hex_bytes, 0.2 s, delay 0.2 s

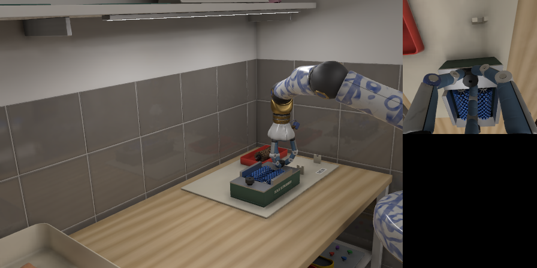R 259 506 1314, 0 100 1, 23 1 -97, 26, tips 0 -20 146, 21 0 145, -14 17 145. Base. Camera 586, -1 28 96, 100 4 0

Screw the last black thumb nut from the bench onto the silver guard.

8027FE7228017FF7E4B3C80078880287687281079381480C800800800
